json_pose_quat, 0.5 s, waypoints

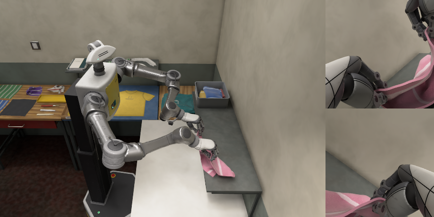R 755 -315 476, 27 5 -96, 95 15 27, 0, tips 18 46 133, 28 57 136, 6 59 136, -11 51 132. L 688 -117 455, 45 -3 -89, -89 7 -45, 0, tips 18 -47 133, 31 -56 136, 7 -56 136, -11 -51 131. Base. Camera 649 -1256 1485, -13 79 -61, 99 16 0
{"right": {"position": [0.755, -0.315, 0.476], "rotation": [0.088, 0.643, 0.754, 0.106], "gripper": 0.000, "thumb": [0.018, 0.046, 0.133], "index": [0.028, 0.057, 0.136], "middle": [0.006, 0.059, 0.136], "ring": [-0.011, 0.051, 0.132]}, "left": {"position": [0.688, -0.117, 0.455], "rotation": [0.158, -0.661, 0.713, -0.170], "gripper": 0.000, "thumb": [0.018, -0.047, 0.133], "index": [0.031, -0.056, 0.136], "middle": [0.007, -0.056, 0.136], "ring": [-0.011, -0.051, 0.131]}, "base": [0.000, 0.000, 0.000]}

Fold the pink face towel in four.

{"right": {"position": [0.718, -0.260, 0.484], "rotation": [0.096, 0.636, 0.757, 0.116], "thumb": [0.021, 0.074, 0.119], "index": [0.021, 0.040, 0.127], "middle": [0.006, 0.048, 0.131]}, "left": {"position": [0.664, -0.055, 0.474], "rotation": [0.143, -0.669, 0.714, -0.150], "thumb": [0.021, -0.076, 0.118], "index": [0.020, -0.038, 0.127], "middle": [0.005, -0.046, 0.130]}}
